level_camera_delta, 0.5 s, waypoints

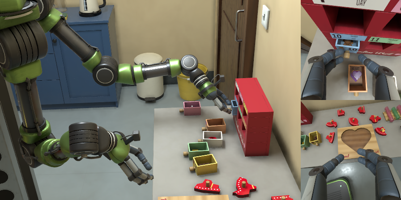R -54 719 839, 64 76 -4, -6 0 -100, 32, tips 0 -25 145, 12 24 146, -12 24 146. L 269 823 1343, 67 74 -1, -2 1 -100, 35, tips 0 26 145, 12 -25 146, -12 -25 147. Base. Camera 920, -3 50 87, 100 6 0

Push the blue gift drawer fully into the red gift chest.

R500500500500500500501t500499500i500500500m500500500 L519499500500500500501t500501500i500499500m500499500 B500500500
